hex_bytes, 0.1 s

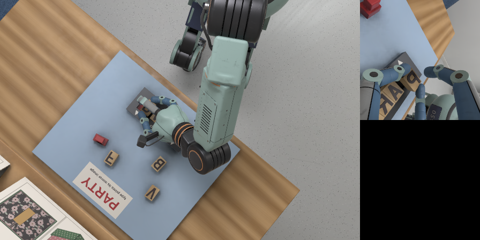R -90 1303 189, -60 61 52, 34 -40 85, 31, tips 0 -27 146, 14 8 143, -23 14 146. Base. Camera 1386, 0 99 12, 100 0 0

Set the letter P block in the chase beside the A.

7CD7DD82C800800800E36800800800800800800800800800800800800
